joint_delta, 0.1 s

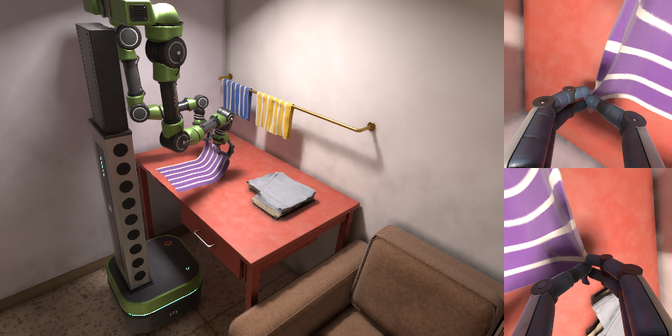R joints -17 -4 103 13 -110 30, 452 -95 909, 42 2 -91, 89 -20 41, 0, tips 0 -4 141, 12 6 144, -12 6 144. L joints -12 -4 104 10 -112 25, 459 140 910, 42 2 -91, -89 -20 -42, 0, tips 0 5 141, 12 -6 144, -12 -7 144. Torso joints 758. Base. Camera -485 -1534 1747, 54 70 -47, 80 -59 4

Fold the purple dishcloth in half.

R485459558497510512500t500513493i500488494m500488495 L488458558485506495500t500486493i500511494m500512495 B500500500
